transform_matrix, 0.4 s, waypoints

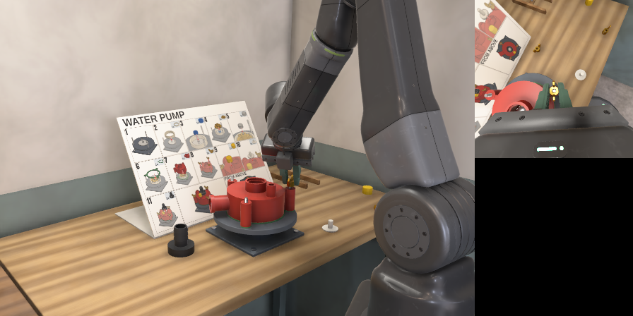R 386 -320 136, 7 -49 -87, -99 -14 0, 17. Base. Camera 37 652 484, 43 -86 -28, -89 -46 1
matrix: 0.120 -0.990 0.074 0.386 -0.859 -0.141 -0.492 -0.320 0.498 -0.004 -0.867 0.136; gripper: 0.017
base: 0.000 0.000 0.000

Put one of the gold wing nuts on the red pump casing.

matrix: -0.183 -0.978 -0.097 0.386 -0.848 0.207 -0.489 -0.321 0.498 -0.007 -0.867 0.132; gripper: 0.000
